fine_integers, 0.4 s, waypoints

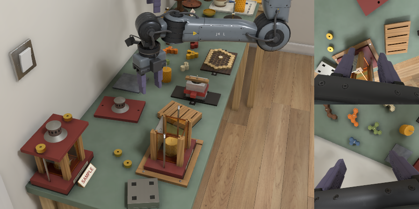R 218 -326 268, 0 0 -100, 0 100 0, 94. L 375 165 200, -1 0 -100, -96 -29 1, 50. Base. Camera 639 1112 869, -23 -76 -60, -96 29 0
21771,-32563,26823,1,-31415,18,9400,37480,16490,20030,25226,-18686,-162,5005,0,0,0

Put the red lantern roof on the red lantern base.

21787,-32551,26829,-1,-31416,-1,9400,42035,7218,13837,19298,-24751,-75,6609,2,5,-4
